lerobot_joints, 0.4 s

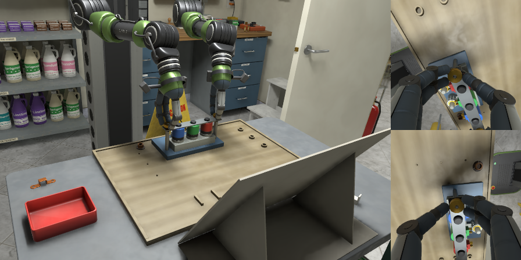R joints -16 17 77 -11 -59 -161, 615 -87 117, -5 0 -100, -100 0 5, 21, tips 0 -20 145, 12 18 147, -12 19 146. L joints -13 15 79 10 -56 164, 615 83 118, 0 1 -100, 90 -44 0, 21, tips 0 20 145, 12 -18 147, -12 -18 147. Torso joints 842. Base. Camera 1354 -480 523, -74 49 -45, 52 85 7
{"right_j1.pos": -15.9, "right_j2.pos": 17.1, "right_j3.pos": 77.3, "right_j4.pos": -11.3, "right_j5.pos": -58.8, "right_j6.pos": -161.4, "right_grip.pos": 17, "right_thumb_x.pos": 0.0, "right_thumb_y.pos": -19.5, "right_thumb_z.pos": 145.1, "right_index_x.pos": 11.5, "right_index_y.pos": 17.9, "right_index_z.pos": 146.8, "right_middle_x.pos": -11.5, "right_middle_y.pos": 19.1, "right_middle_z.pos": 146.3, "left_j1.pos": -12.9, "left_j2.pos": 15.5, "left_j3.pos": 79.2, "left_j4.pos": 10.1, "left_j5.pos": -55.9, "left_j6.pos": 163.7, "left_grip.pos": 16, "left_thumb_x.pos": 0.0, "left_thumb_y.pos": 19.7, "left_thumb_z.pos": 145.0, "left_index_x.pos": 11.5, "left_index_y.pos": -18.0, "left_index_z.pos": 146.6, "left_middle_x.pos": -11.5, "left_middle_y.pos": -18.0, "left_middle_z.pos": 146.5, "t1.pos": 842.0, "forward.pos": 0.0, "left.pos": 0.0, "turn_left.pos": 0.0}

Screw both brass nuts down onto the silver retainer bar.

{"right_j1.pos": -16.9, "right_j2.pos": 17.9, "right_j3.pos": 76.1, "right_j4.pos": -18.2, "right_j5.pos": -61.2, "right_j6.pos": -149.3, "right_grip.pos": 14, "right_thumb_x.pos": 0.0, "right_thumb_y.pos": -19.9, "right_thumb_z.pos": 145.2, "right_index_x.pos": 11.5, "right_index_y.pos": 17.0, "right_index_z.pos": 146.8, "right_middle_x.pos": -11.5, "right_middle_y.pos": 12.1, "right_middle_z.pos": 146.4, "left_j1.pos": -11.4, "left_j2.pos": 16.2, "left_j3.pos": 77.9, "left_j4.pos": 18.9, "left_j5.pos": -58.5, "left_j6.pos": 149.3, "left_grip.pos": 2, "left_thumb_x.pos": 0.0, "left_thumb_y.pos": 14.7, "left_thumb_z.pos": 144.3, "left_index_x.pos": 11.5, "left_index_y.pos": -12.6, "left_index_z.pos": 146.1, "left_middle_x.pos": -11.5, "left_middle_y.pos": -13.0, "left_middle_z.pos": 146.5, "t1.pos": 842.0, "forward.pos": -0.2, "left.pos": -0.1, "turn_left.pos": 0.0}
